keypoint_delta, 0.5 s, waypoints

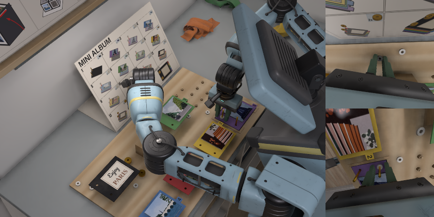R 220 1196 981, 0 100 1, -82 0 57, 27. L -67 1202 971, -2 100 -2, 77 3 63, 15. Base. Camera 1224, 0 76 65, 100 0 0

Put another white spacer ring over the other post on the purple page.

R492432509497501496502500503 L500500500496500497504501503 B500500500
